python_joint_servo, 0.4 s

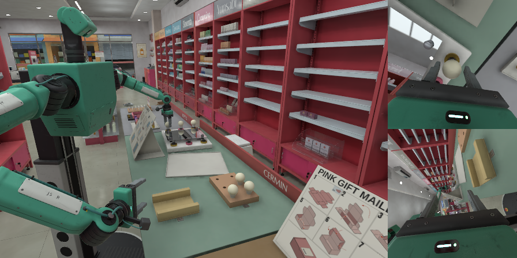R joints 55 86 -99 105 3 56 -46, 412 -349 183, 22 96 -16, 0 -16 -99, 74. L joints 98 107 -125 89 89 -62 -157, 284 751 88, 1 -1 -100, -65 76 -1, 60. Torso joints 753. Base. Camera 646 -1005 618, -8 95 -30, 100 8 -2
right.servo_j([0.963, 1.503, -1.722, 1.825, 0.052, 0.981, -0.805])
right.gripper.move(0.074)
left.servo_j([1.705, 1.867, -2.177, 1.551, 1.548, -1.082, -2.737])
left.gripper.move(0.060)
torso.move(0.753)
base.move(0.000, 0.000, 0.000)

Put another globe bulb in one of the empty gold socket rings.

right.servo_j([0.963, 1.502, -1.721, 1.824, 0.052, 0.981, -0.804])
left.servo_j([1.702, 1.870, -2.164, 1.555, 1.548, -1.097, -2.728])
